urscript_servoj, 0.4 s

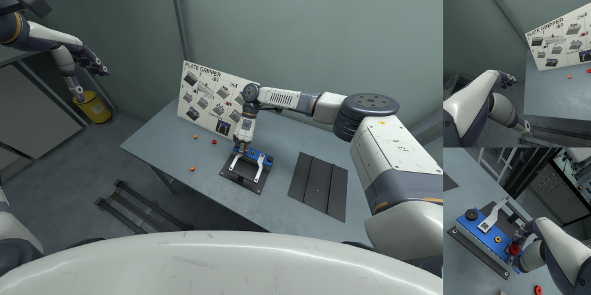R joints 82 22 -101 69 121 -91 -119, 506 -98 93, 1 0 -100, -95 31 -1, 31, tips 15 24 125, 23 70 125, 6 70 125, -10 40 66, -21 39 59. L joints 64 60 -18 119 71 -112 37, 472 337 413, 0 0 -100, -100 0 0, 96, tips 15 12 123, 21 -106 124, 4 -106 125, -13 -107 122, -28 -104 102. Torso joints 776. Camera 122 1 627, 58 1 -82, 1 -100 0
servoj([1.4286, 0.3793, -1.7635, 1.2033, 2.1120, -1.5845, -2.0682]) # right
rq_move(172) # right
set_thumb([0.015, 0.024, 0.125]) # right
set_index([0.023, 0.070, 0.125]) # right
set_middle([0.006, 0.070, 0.125]) # right
set_ring([-0.010, 0.040, 0.066]) # right
set_little([-0.021, 0.039, 0.059]) # right
servoj([1.1116, 1.0404, -0.3177, 2.0725, 1.2325, -1.9615, 0.6426]) # left
rq_move(0) # left
set_thumb([0.015, 0.012, 0.123]) # left
set_index([0.021, -0.106, 0.124]) # left
set_middle([0.004, -0.106, 0.125]) # left
set_ring([-0.013, -0.107, 0.122]) # left
set_little([-0.028, -0.104, 0.102]) # left
set_torso([0.776])

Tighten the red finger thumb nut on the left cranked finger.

servoj([1.4294, 0.3785, -1.7644, 1.2036, 2.1117, -1.5837, -2.0668]) # right
rq_move(202) # right
set_thumb([0.015, 0.030, 0.125]) # right
set_index([0.023, 0.065, 0.125]) # right
set_middle([0.006, 0.065, 0.125]) # right
servoj([1.1105, 1.0413, -0.3169, 2.0722, 1.2329, -1.9607, 0.6420]) # left
